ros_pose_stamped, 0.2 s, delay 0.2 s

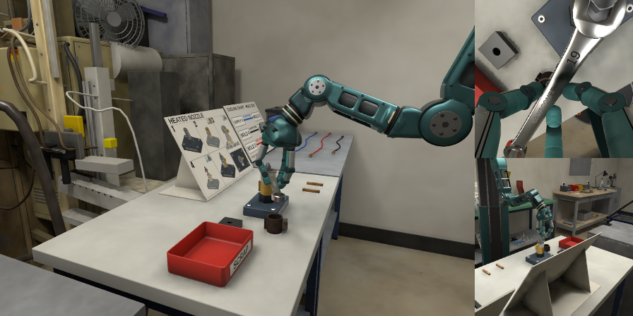R 497 171 129, 9 4 -100, -74 -67 -9, 24, tips 0 -22 156, 17 10 155, -17 10 156. Base. Camera 46 781 369, 68 -70 -24, -72 -70 0
pose: {position: {x: 0.4967, y: 0.1710, z: 0.1294}, orientation: {x: -0.913, y: 0.404, z: -0.030, w: 0.037}}
gripper: {position: 0.0244}
thumb: {thumb_x: 0.0000, thumb_y: -0.0223, thumb_z: 0.1557}
index: {index_x: 0.0173, index_y: 0.0100, index_z: 0.1545}
middle: {middle_x: -0.0166, middle_y: 0.0096, middle_z: 0.1558}
base: {forward: 0.0000, left: 0.0000, turn_left: 0.000}

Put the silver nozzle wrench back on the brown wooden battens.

pose: {position: {x: 0.4857, y: 0.1783, z: 0.1294}, orientation: {x: -0.913, y: 0.405, z: -0.030, w: 0.037}}
gripper: {position: 0.0090}
thumb: {thumb_x: 0.0000, thumb_y: -0.0124, thumb_z: 0.1521}
index: {index_x: 0.0163, index_y: 0.0090, index_z: 0.1542}
middle: {middle_x: -0.0133, middle_y: 0.0074, middle_z: 0.1545}
